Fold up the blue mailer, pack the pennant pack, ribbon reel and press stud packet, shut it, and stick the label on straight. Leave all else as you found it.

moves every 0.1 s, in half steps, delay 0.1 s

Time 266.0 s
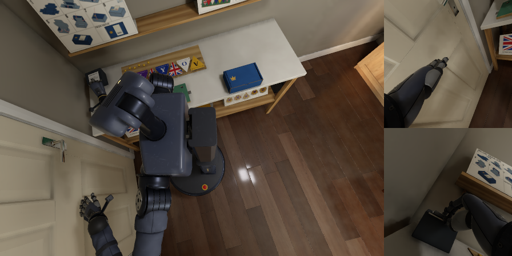C570 R302739420452546574483412544000t515542623i523553625m506553625r490540557l479540552e408722381 L360727226494600502594506466029t555396574i526357597m504347602r483355598l460377585e439663158

R509432484i498492497r500502499l500501499
R508426480
R514424467
R521420449
R535436435501492502500e528510505
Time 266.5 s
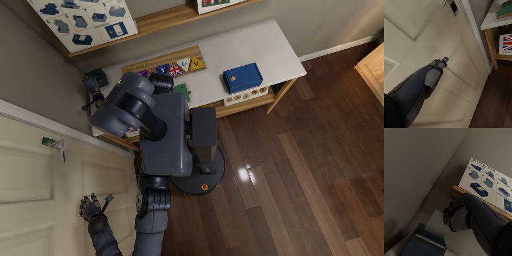C570 R305720413452547574482412544000t515542623i523553625m506553625r490542556l478542551e412723383 L360727226494600502594507466029t555396574i526357597m504347602r483355598l460377585e439663158

R552470431501476502500
R565494432500464500500
R568502432500462500500
R568502432501462502500
R566502431501460502500e582490549
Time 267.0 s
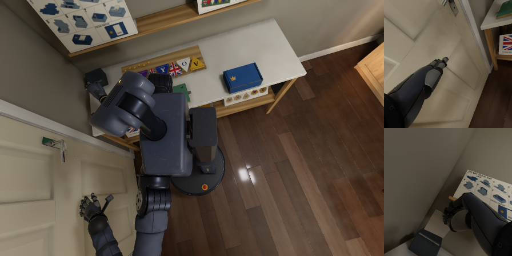C570 R320714394434546559472412538000t515542623i523553625m506553625r490542556l478542551e429726389 L360727226494600502594507466029t555396574i526357597m504347602r483355598l460377585e439663158

R567502428500460500500e575480550
R566502431500460500500e569474548
R565502432500460500500e564470544
R565502432500460500500e558466543
R564502430500462500500e551462543
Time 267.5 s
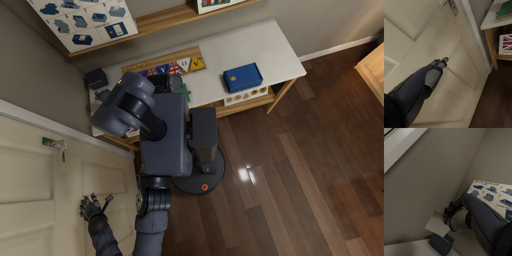C570 R337714373417546531460412525000t515542623i523553625m506553625r490542556l478542551e449721402 L360727226494600502594507466029t555396574i526357597m504347602r483355598l460377585e439663158

R564502430500462500500
R563502433500460500500
R563502433500460500500
R547502448500470500500
R522502475500484500500
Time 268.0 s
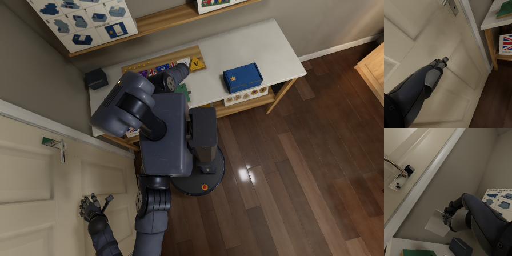C570 R354714354411546500454412509000t515542623i523553625m506553625r490542556l478542551e461711412 L360727226494600502594507466029t555396574i526357597m504347602r483355598l460377585e439663158

hold
hold
hold
R500500500
hold
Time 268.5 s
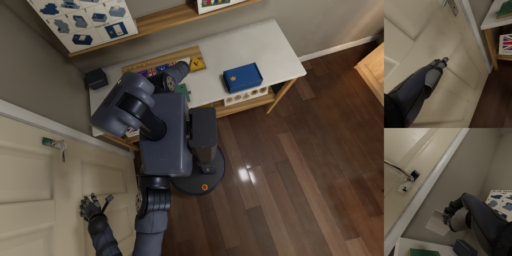C570 R356714352411546497454412507000t515542623i523553625m506553625r490542556l478542551e462708414 L360727226494600502594507466029t555396574i526357597m504347602r483355598l460377585e439663158

B499500500
B493500500
B485500500
B476500499
Rt501511496m500493497r500501499 B468500499
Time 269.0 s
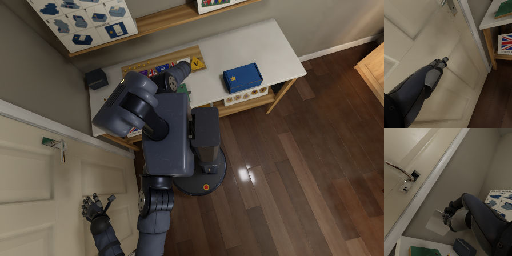C570 R359715352411546497454412507000t515542623i523553625m506553625r490542556l478542551e465708413 L364727226494600502594506466029t555396574i526357597m504347602r483355598l460377585e442663158

B460500500
B453500500
B448500500
B443500499
B438500499
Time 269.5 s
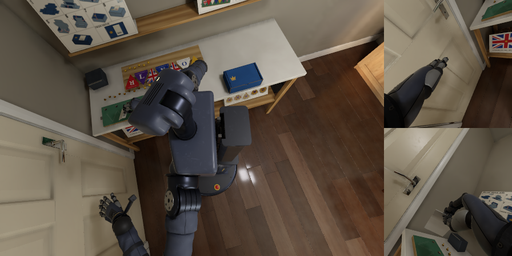C570 R384714352411546497454412507000t515542623i523553625m507553625r490543556l478542551e488708414 L389727226494600502594507466029t555396574i526357597m504347602r483355598l460377585e465663158

B434500499
B432500500
B430500500
B430500499
B431500499
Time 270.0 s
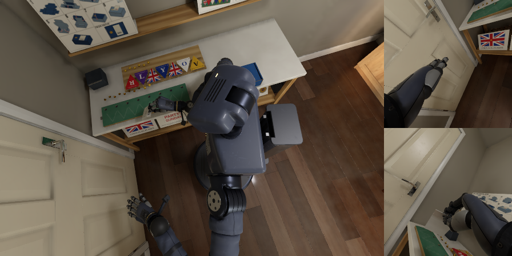C570 R422714352411546497454412507000t515542623i523553625m507553625r490543556l478542551e524708414 L426727226494600502594507466029t555396574i526357597m504347602r483355598l460377585e500663158

B432500499
B434500500
B438500500
B443500500
B448500499
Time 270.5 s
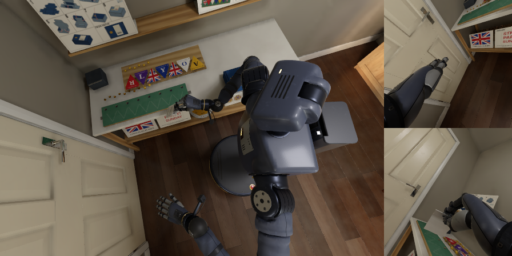C570 R458714353411546497454412508000t515542623i523553625m507553625r490543556l478542551e561708414 L462727227493600502594507466029t555396574i526357597m504347602r483355598l460377585e537663158

B454500499
B461500500
B468500500
B475500500
Rt500511496i499493497m499492496 B484500500
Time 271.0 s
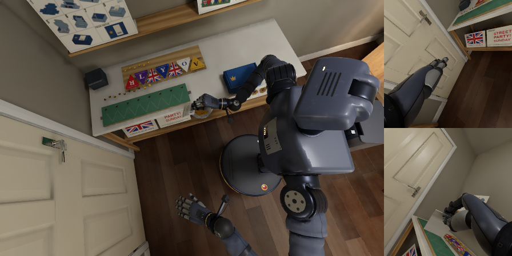C570 R480714353411546497454412508000t515542623i523553625m507553625r490543556l478542551e585708414 L484727227493600502594507466029t555396574i526357597m504347602r483355598l460377585e560663158

B493500500
B498500497
B500500491
B501500483
B500500476
